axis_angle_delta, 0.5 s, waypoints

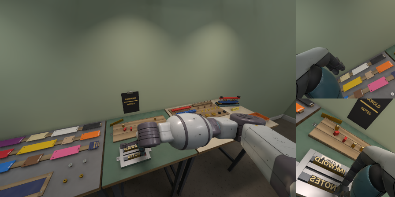R 554 -127 64, -8 0 -100, 98 -19 -8, 4, tips 21 40 154, 24 74 155, 9 54 88. L 561 378 478, 0 0 -100, -100 0 0, 119, tips 22 14 152, 30 -130 154, 6 -130 154. Camera 211 -32 597, 82 -31 -48, -35 -94 0

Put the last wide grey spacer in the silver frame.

right position: 0.2 0.0 -1.2; rotation: -0.09 0.82 -0.57 1.4; gripper: 0.0; thumb: 0.0 0.3 -0.1; index: 0.0 -0.3 -0.1; middle: 0.0 0.0 0.1
left position: 0.0 0.0 0.0
